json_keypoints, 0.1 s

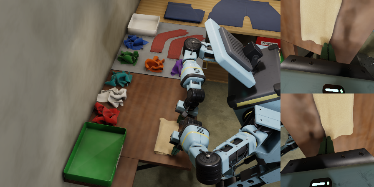R 413 15 27, 30 0 -96, 96 0 30, 2. L 413 232 25, 30 0 -95, -95 0 -30, 2. Base. Camera 399 1349 1387, 13 -74 -67, -98 -20 3
{"right": {"points": [377.2, 15.6, 141.4, 402.1, 15.5, 23.5, 423.1, 15.4, 30.0]}, "left": {"points": [376.9, 231.5, 139.1, 403.0, 231.9, 21.4, 423.9, 231.9, 28.1]}, "base": [0.0, 0.0, 0.000]}

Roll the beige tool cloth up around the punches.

{"right": {"points": [373.6, 15.8, 142.1, 395.8, 15.9, 23.6, 417.8, 15.9, 30.0]}, "left": {"points": [374.6, 231.3, 140.3, 396.7, 231.7, 21.8, 418.7, 231.7, 28.1]}, "base": [0.0, -0.1, 0.000]}
